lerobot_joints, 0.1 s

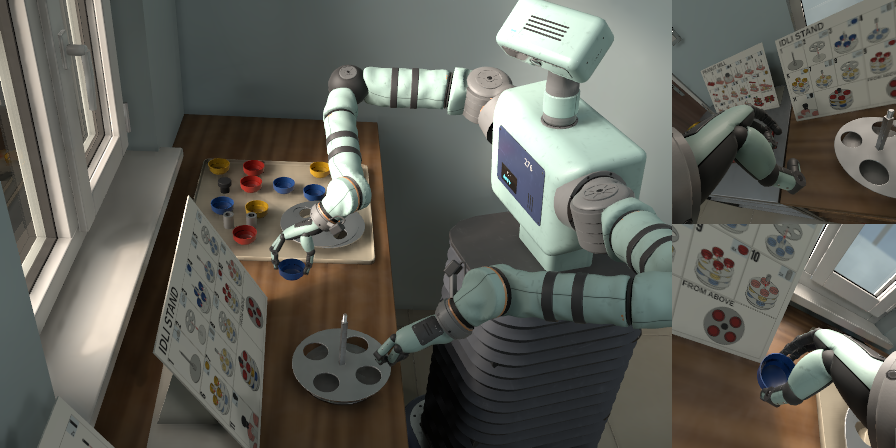R joints 90 47 -95 108 64 -86 158, 545 -95 81, 16 26 -95, 86 -51 1, 50, tips 13 9 104, 18 71 105, 3 71 105. L joints 80 105 -81 130 74 -44 95, 468 312 203, 10 -35 -93, -97 -24 -2, 27, tips 14 -12 90, 13 -66 91, 5 -36 62. Torso joints 222. Base. Camera 841 1094 1070, -25 -77 -58, -96 28 5
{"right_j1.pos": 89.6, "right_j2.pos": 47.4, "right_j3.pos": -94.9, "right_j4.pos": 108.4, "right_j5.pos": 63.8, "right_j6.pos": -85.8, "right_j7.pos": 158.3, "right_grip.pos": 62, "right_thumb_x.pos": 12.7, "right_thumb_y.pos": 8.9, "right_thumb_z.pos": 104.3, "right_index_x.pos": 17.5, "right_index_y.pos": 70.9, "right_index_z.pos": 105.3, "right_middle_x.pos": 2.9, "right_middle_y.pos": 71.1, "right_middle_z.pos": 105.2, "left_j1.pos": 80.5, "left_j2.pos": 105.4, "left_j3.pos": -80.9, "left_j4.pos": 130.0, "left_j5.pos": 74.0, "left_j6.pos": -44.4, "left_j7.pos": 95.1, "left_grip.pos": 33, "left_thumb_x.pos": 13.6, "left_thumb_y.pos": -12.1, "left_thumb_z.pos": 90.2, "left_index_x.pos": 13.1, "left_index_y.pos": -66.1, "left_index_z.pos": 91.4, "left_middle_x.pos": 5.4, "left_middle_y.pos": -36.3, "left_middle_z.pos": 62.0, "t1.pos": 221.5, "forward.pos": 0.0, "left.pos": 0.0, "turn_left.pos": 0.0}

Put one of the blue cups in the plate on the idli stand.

{"right_j1.pos": 90.8, "right_j2.pos": 42.4, "right_j3.pos": -95.4, "right_j4.pos": 110.1, "right_j5.pos": 63.3, "right_j6.pos": -86.9, "right_j7.pos": 159.1, "right_grip.pos": 43, "right_thumb_x.pos": 12.9, "right_thumb_y.pos": 20.8, "right_thumb_z.pos": 103.3, "right_index_x.pos": 17.1, "right_index_y.pos": 63.8, "right_index_z.pos": 105.0, "right_middle_x.pos": 3.2, "right_middle_y.pos": 67.1, "right_middle_z.pos": 104.8, "left_j1.pos": 80.5, "left_j2.pos": 105.4, "left_j3.pos": -80.9, "left_j4.pos": 130.0, "left_j5.pos": 74.0, "left_j6.pos": -44.3, "left_j7.pos": 95.0, "left_grip.pos": 33, "left_thumb_x.pos": 13.5, "left_thumb_y.pos": -12.2, "left_thumb_z.pos": 90.2, "left_index_x.pos": 13.1, "left_index_y.pos": -66.2, "left_index_z.pos": 91.8, "left_middle_x.pos": 5.4, "left_middle_y.pos": -36.6, "left_middle_z.pos": 61.5, "t1.pos": 221.6, "forward.pos": 0.0, "left.pos": 0.1, "turn_left.pos": 0.0}
